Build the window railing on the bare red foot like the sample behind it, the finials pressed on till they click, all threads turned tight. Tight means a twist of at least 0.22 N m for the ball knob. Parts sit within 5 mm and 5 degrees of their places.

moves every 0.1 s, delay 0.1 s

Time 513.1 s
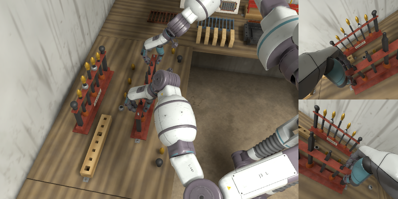C551 R502751523500600500402500520027t521534654i534581655m509581655e616653581 L486750443500600499598500480027t521467653i534420655m510420654e539714327

R501479502t500497500i500504500 L499480501500501500500e495487499
R502478510500502500500t500499500i500502500m500502500 L493478502500507500500t500501500i500496500m500498500
R504483521500503500500 L486484504500514500500t500498500i500498500
R505493537500505500500i500499500m500499500 L477492509500522500500t500498500m500498500
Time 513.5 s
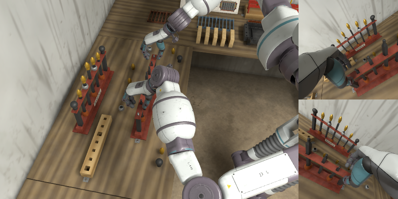C551 R503743527500600500402500522034t521531653i534585655m509585655e620645580 L483742444499600499595500470033t521470653i534416655m510417654e537709326

R504503550500507500500 L472500514500528500500
R500516556499508500500 L472511520501530500500
R496527556499508500500 L476521525501531500500e497502514
R493534556500508499500 L480532528501532500500e497506521
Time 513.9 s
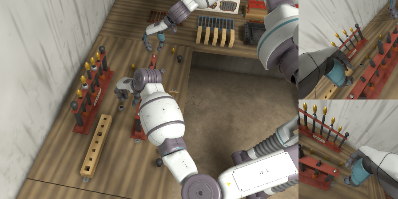C551 R504749549500600499405500532033t521531653i534584655m509584654e623639579 L472746452500600499574499433033t521468653i534416655m510415654e535707330

R492535556501508499500 L482536529501533500500
R493535556501509500500 L484539528501533500500
R493533556501509501500 L485538528501533500500
R494532553500508501500 L487537527501531500500
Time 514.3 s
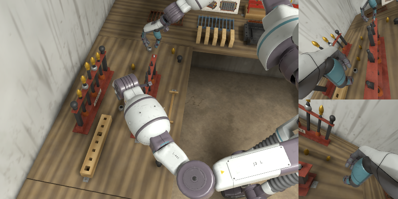C551 R501762570501600499409501542033t521531653i534584655m509584654e621644580 L466760462500600499540499408033t521468653i534416655m510415654e534710340

R494531550500507500500 L488535526501529500500e496500552
R495525540501506500500 L489528520500524500500e495489546
R496518529501504500500 L491518514500517501500e496487537
R498509515501502501500 L496509507500509501500e499493521
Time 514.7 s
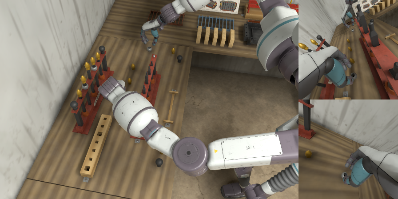C551 R499775590502600499414502551033t521531653i534584655m509584654e616654581 L461774473501600500500500400033t521468653i534416655m510415654e532710365

hold
hold
hold
R500509500 L500509500e500499501
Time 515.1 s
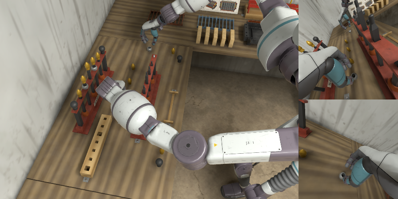C551 R499775591501600500414501551033t521531653i534584655m509584654e616654581 L461774473500600500497500400033t521468653i534416655m510415654e532709367

R500519500 L500519500e500499502
R500525500 L500524500e501504504
R499525500 L500525500
R500522500 L500522500
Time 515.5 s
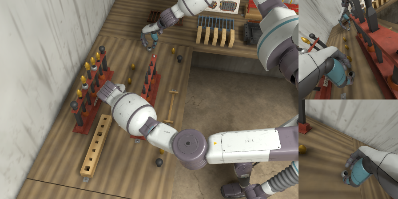C551 R499784592501600500414501551033t521531653i534584655m509584654e614661582 L461783473500600500497500400033t521468653i534416655m510415654e533711369

R500517500 L500517500
R500509500 L500509500
hold
hold
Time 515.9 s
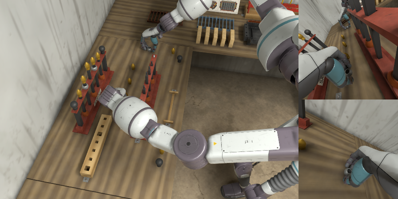C551 R499788591501600500414501551033t521531653i534584655m509584654e613664582 L461788473500600500497500400033t521468653i534416655m510415654e534714370

hold
Rt500502500i500497500m500499500 Lt500499500i500503500m499502500
Rt500505500i500494500m500495500 Lt500495500i500506500m499505500
Ri500494500 Li500506500m500505500
Rt500505500i500494500m500495500 Lt500496500i500507499m500505500
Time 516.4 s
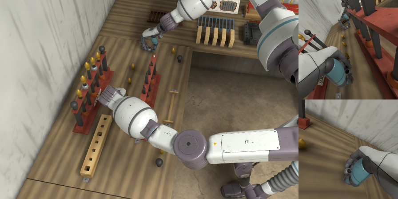C551 R499788592501600500414501551026t522534654i534580655m509581654e613664582 L461788473500600500497500400026t521466653i534420655m509419655e534714370

Rt500502500i500498500m500500499 Li500503499m500501499
Rt500509498i499496499m500497499 Lt501491497i499505498m500504498
Rt501516495i499493497m500494497 Lt502483495i499507498m500506497
Rt501517495i499492497 Lt502481494i498509497m500508497
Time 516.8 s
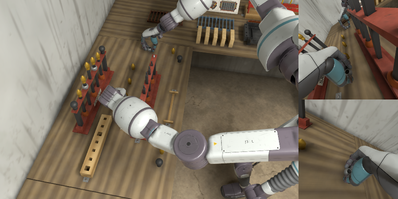C551 R499788592501600500414501551024t521535654i534579655m509580654e613664582 L461788473500600500497500400024t521465653i534422654m509420654e534714370

Rt501513496i499493497m500495498 Lt502482495
Rt501512497i499493498 Li498510497m499509497
hold
hold
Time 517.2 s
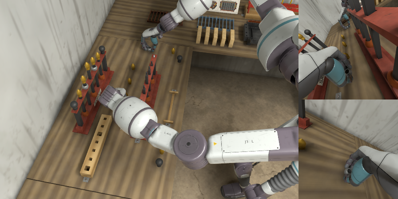C551 R499788592501600500414501551023t522536653i534578654m509580654e613664582 L461788473500600500497500400022t522464653i534422654m509421654e534714370

L501485499500498500500
L503469497500494500500e493483476
Rt501513496m499494498 L508457493500485500500
L515455491500477500500
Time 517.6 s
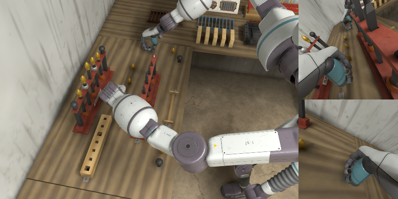C551 R499788592501600500414501551023t522536653i534578654m509580654e613664582 L462780472500600499504499400022t522464653i534422654m509421654e533711366

L519456490501474500500
Rt501513497 L520458492501474500500e496470460
L520457492500473499500e501487469
L521451491500471499500e503494474
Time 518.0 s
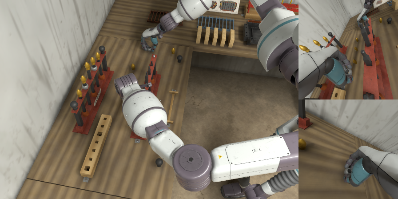C551 R499788591500600500414501551023t522536653i534578654m508580654e613664582 L470759468499600499545500411022t522464653i534422654m509421654e530697343

L521448488501469499500
L523448487501468499500
L525454490500468499500
L527463499499469499500e495476509
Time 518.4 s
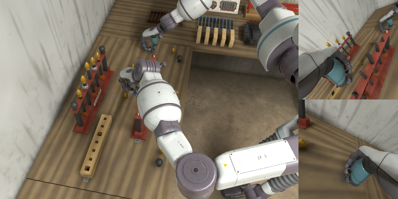C551 R499788591500600500414501551022t522536653i534578654m508580654e613664582 L480738463500600501580501440022t522464653i534422654m509421654e530690335

L527473507499471499500e494479520
L525484511499474499500
L519494510498480499500
L511505507498487499500
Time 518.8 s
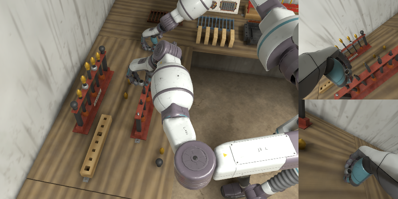C551 R499788592500600500414501551022t522536653i534578654m508580654e613664582 L490730466500600501596501474022t522464653i534422654m509421654e528684344

L505509504499493500500
L501506501499497500500
hold
L500500501
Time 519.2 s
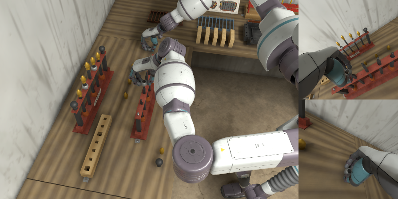C551 R499788592501600500414501551022t522536653i534578654m508580654e613664582 L491732467500600500598500480022t522464653i534422654m509421654e528685347

hold
hold
L500504500
L500508500
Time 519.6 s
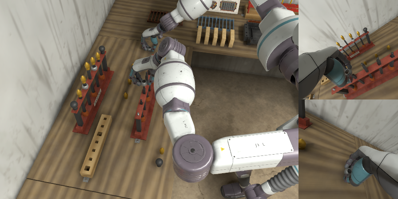C551 R499788592500600500414501551022t522536653i534578654m508580654e613664582 L491732467500600499598500480022t522464653i534422654m509421654e528685347

L500512500
L500513500
L500515500e501507499
L500517500e501506500
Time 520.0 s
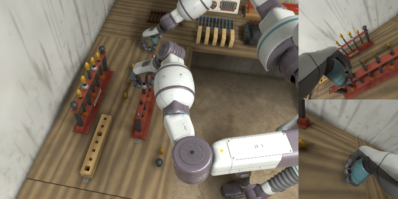C551 R499788592500600500414501551022t522536653i534578654m508580654e613664582 L491738467500600499598500480022t522464653i534422654m509421654e528688347

L500519500e501508500
L500519500e501510500
L500516500e501509500
Ri498492498 L500510500e501506500
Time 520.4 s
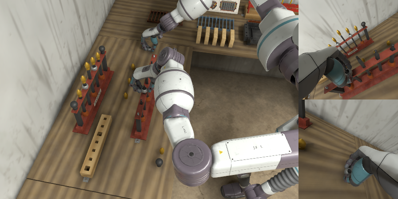C551 R499788592501600500414501551022t522536653i534578654m508580654e613664582 L491746467500600499598500480022t522464653i534422654m509421654e529692347

Lt501483495m500508497e501504500
hold
L500500500
Rt501512497i499494498m501495498
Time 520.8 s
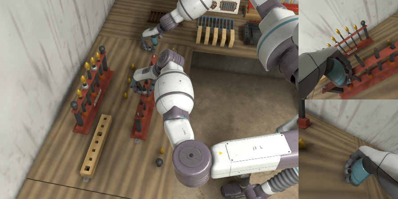C551 R499788592500600500414501551022t521536653i534578655m508580654e613664582 L491747467500600499598500480022t521464653i533422654m509421654e529693347

R500498499 Lt501487497i499507498m500506498
R500488498 Lt500496499i500502499m500502499
R499475494500499500500 Lt500501500i500499500m500499500
R498465480500497500500t501513497i498493498
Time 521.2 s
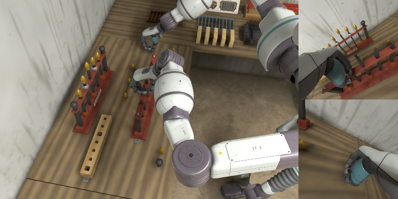C551 R498783591500600500414500551023t522536653i534578654m509580654e614660582 L491747467500600499598500480024t521465653i534421654m509420654e529693347

R498462465500496499500t502514496i498492498m500494498 Li500499500m500499500
R497462454500495499500t502516496m499493498 Lt500501500i500499500m500499500
R496463449500494500500t502518495i498491497m499492497 L500497500t500503500i500497500m500497500
R495462447500494500500 L500486500i499496500m500496500e498491500
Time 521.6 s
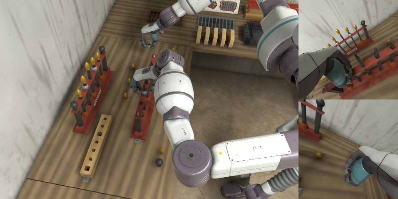C551 R497768573500600500411500545022t522537653i533578655m509580654e617652581 L491747467500600499598500480028t521467653i534419655m509418654e529693347

R495459449499494500500 L500474500m500497500e497483501
R495459449499494499500e504496500 L500469499i500497500e498482500
R496460448499493499500 L501471497e499485498
R497464446499493499500 L501480488e500489489
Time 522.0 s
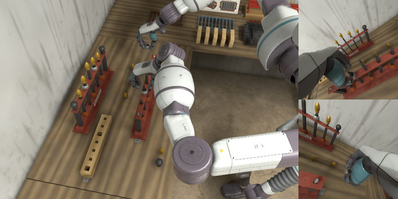C551 R495750551500600500407500537022t522537653i533578654m508580654e618649581 L492735467500600500598500480033t521469653i533415655m509415654e528686346

R498468444499494500500 L501488476e502494477
R500471441500494500500 L504498461e506500462
R502473439500494500500 L509506450e511505451
R504477438500494499500 L516516445500499499500e515510446
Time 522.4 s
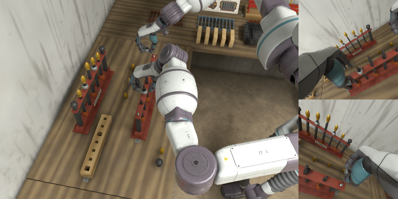C551 R495738527500600501404500528022t522537653i533578654m508580654e615656582 L493733452499600500598501480033t521469653i534415655m509415654e531686332

R505479439500494499500 L521524446e518514446
R505485446499495500500 L522530449500500499500e521517447
R504490455499496500500 L521534451e523518450
R503499469500497499500 L517536452e526519452
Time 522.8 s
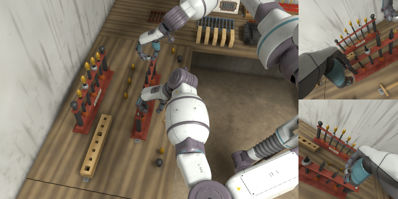C551 R497730504500600500402500521022t522537653i533578654m508580654e605675581 L503745430500600500598500480033t521469653i534415655m509415654e539692309

R502507482500498499500 L512538451e529518454
R500506492 L508539451e531516455
L507541451e533516457
L506539454e533515461
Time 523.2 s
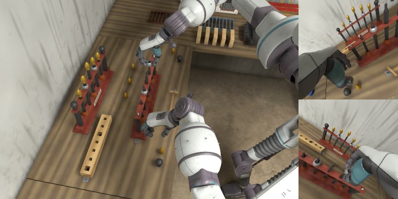C551 R498732499500600500402500519022t522537653i533578654m508580654e602682580 L507762409500600500598500480033t521469653i534415655m509415654e553700290

L505535458e532512466
Rt501517495 L504529467e526509474
L502520477
L501511488
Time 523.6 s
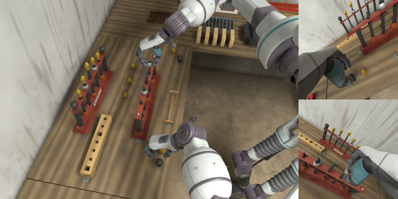C551 R498732499500600500402500519022t522537653i533578654m508580654e602682580 L509774395501600500598500480033t521469653i534415655m509415654e564704278

hold
hold
hold
R500504500 L500510500
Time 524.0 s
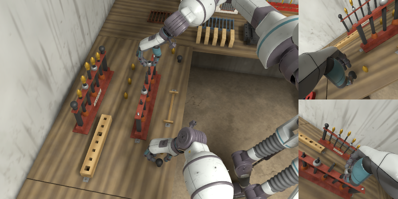C551 R497732499500600500402500519022t522537653i533578654m508580654e602682580 L509775394501600500598499480033t521469653i534415655m509415654e565704277

R500507500 L500519500
R500511500 L500523500
R500512500 L499518500e501508503
R500516500 L500511500e500503502
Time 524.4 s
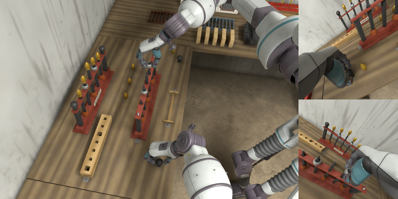C551 R497736499501600500402501519022t522537653i533578654m508580654e602682580 L509783394501600500598499480033t521469653i534415655m509415654e566709278

R500518500
R501519500
R501518500 L500500500
R500515500
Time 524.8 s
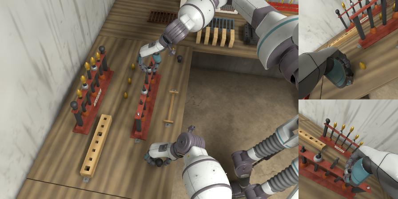C551 R498744499501600500402501519022t522537653i533578654m508580654e602684580 L509784394501600500598499480033t521469653i534415655m509415654e566709278

R500511500
hold
R500501500
hold
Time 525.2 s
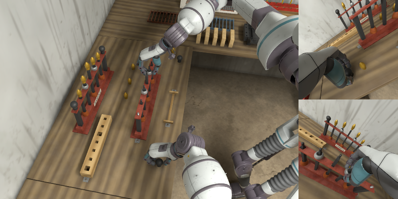C551 R498747499501600500402501519022t522537653i533578654m508580654e602684580 L509784394501600500598499480033t521469653i534415655m509415654e566709279

Rt500517495
R500500500t500513496i499493498m500494498 Lt500499500i500501500m500501500
Rt500504499i500498499m500498499 Lt500496500i500505500m500505500
R500500500t501500500i500501500m500501500
Rt501500500 Lt500496500i500505500m500505500
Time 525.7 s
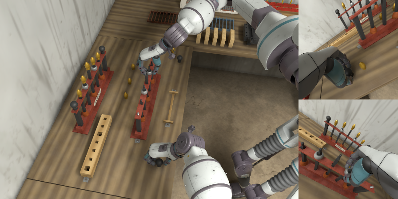C551 R498747499500600500402500519024t521536653i533578654m508580654e602685580 L509784394501600500598499480029t521467653i534417655m509417654e566709279

Rt500499500i500501500m500501500 Lt500502500i500505500m500499500
Ri500501500m500501500 Lt501495499i500502499m500503499
Rt500498500i500502500m500502500 Lt502487497i499505498m500506497
Lt502486497
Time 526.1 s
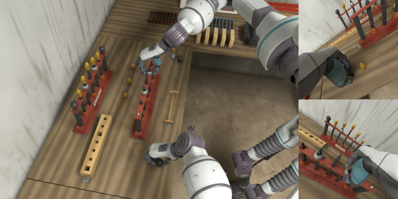C551 R498747499500600500402500519027t522534653i533580654m508582654e602685580 L509784394501600500598499480027t521467653i534420654m509419654e566709279

hold
Ri500502500 Lt501488497i499505499m500506498
hold
hold
R500486500t500498500i500502500m501502500 L499487502
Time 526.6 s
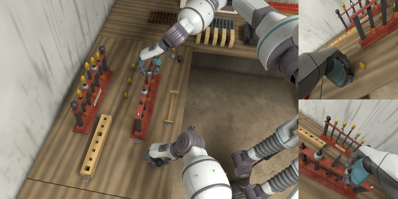C551 R498747499500600500402500519030t522533653i533583654m508583654e602685580 L509784394501600500598499480025t522465653i534420654m509419654e566709279

R500472500i500502500 L497474506
R501466501 L491462516t501486497i499507498m499507498e482482512
R503471504 L485458527t501485496m499508497e473480522
R506479514500501500500 L480454536t501483496i499508498m500509497e467478530
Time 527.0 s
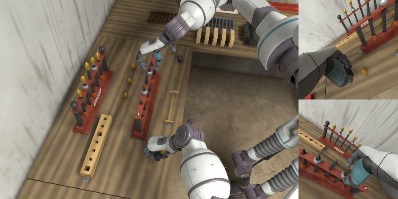C551 R498735499500600500402500520034t521531653i533585654m509585654e603680580 L505770400500600500598500480025t522465653i534420654m509419654e559703283

R510489524500502500500 L479453538m500509497e467478534
R518499532500502500500e536437504 L482455535t501482495i499509498e471478532
R524505538499503500500e543436501 L484456532e475478530
R530511542499504500500e547436496 L483458532500500501500e477479532
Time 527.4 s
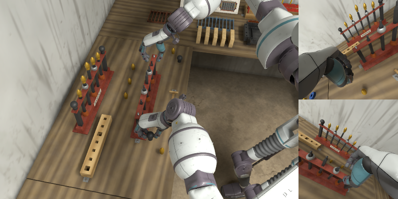C551 R503733510501600501402500522034t521531653i533585654m509585654e611664582 L498754413501600500598499480025t521465653i534420655m509419654e549696293

R537518543500503500500e546438491 L480459537e475479538
R541525543500503500500e543447488 L478465540e476481540
R541530543499503500500 L479474538e480485538
R537533543499503500500 L483487529e486491531
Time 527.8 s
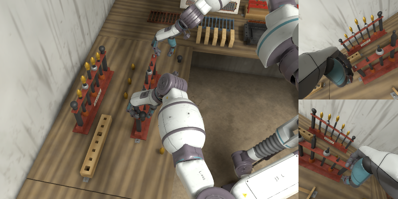C551 R521743530500600500404500527034t521531653i533585654m509585654e634635577 L488737431501600499598499480024t521464653i534421655m509419654e537686312

R533536543500503500500 L489500517500500501500e493500518
R529538544501503500500 L495508508
R527540544501503500500
R526539543500503500500
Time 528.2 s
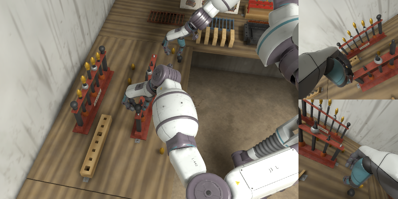C551 R534759549500600500405500531034t521531653i533585654m509585654e642633576 L485738436500600499598500480024t521464653i534421655m509419654e535687317

R525538542500504499500
R522532536
R516525526500502500500
R510515516
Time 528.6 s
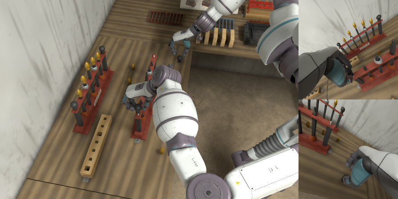C551 R543772562501600499406501534034t521531653i533585654m509585654e645636577 L485738436500600499598500480024t521464653i534421655m509419654e535687317

R504506507501501500500
hold
hold
hold
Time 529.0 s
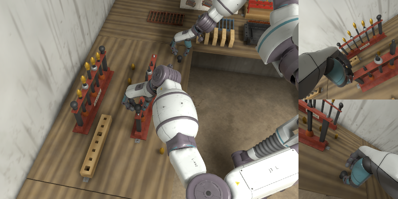C551 R544775565500600500406500535034t521531653i533585654m509585654e647638578 L485738436500600499598500480024t521464653i534421655m509419654e535687317

R500510499 L500502501
R500519499 L500505501
R500523499 L500507501499500499500
R500519500 L500505500
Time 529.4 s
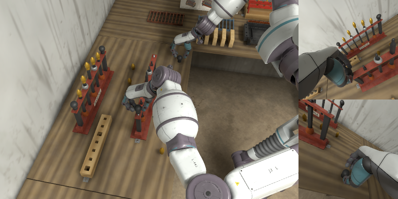C551 R544780565500600500407500535034t521531653i533585654m509585654e646641579 L485740436500600499598500480024t521464653i534421655m509419654e535687317

R500511500 L500503500500500500500
L500503499
hold
hold
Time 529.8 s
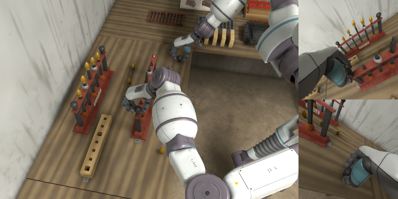C551 R544784565500600500406500535034t521531653i533585654m509585654e644645580 L485741436500600499598499480024t521465653i534421655m509419654e535689318

R500500500
hold
Rt500502500i500499500m500499500 Lt501487497i499506498m500507498
Rt500505500i500495500m500496500 Lt500496499i500502499m500503499
Lt500501500i500499500m500499500
Rt500499500i500495500m500496500
